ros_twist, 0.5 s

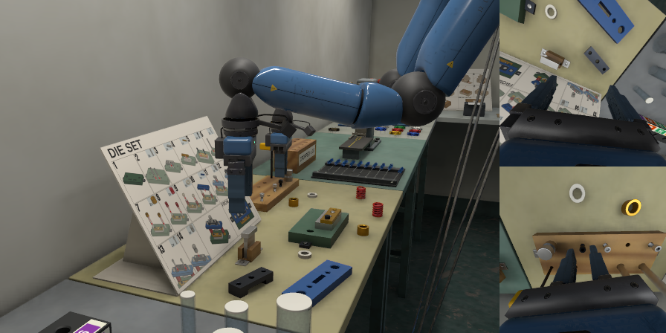R 521 -283 69, 0 0 -100, 12 99 0, 28. L 565 271 162, 0 0 -100, 0 100 0, 94. Base. Camera 440 1158 450, 12 -96 -25, -99 -12 0

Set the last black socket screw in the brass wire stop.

right_twist: {linear: {x: 0.001, y: 0.000, z: -0.039}, angular: {x: 0.00, y: 0.00, z: 0.02}}
right_gripper: {position: 0.000}
left_twist: {linear: {x: 0.000, y: 0.000, z: 0.000}, angular: {x: 0.00, y: 0.00, z: 0.00}}
left_gripper: {position: 0.094}
cmd_vel: {linear: {x: 0.000, y: 0.000}, angular: {z: 0.000}}
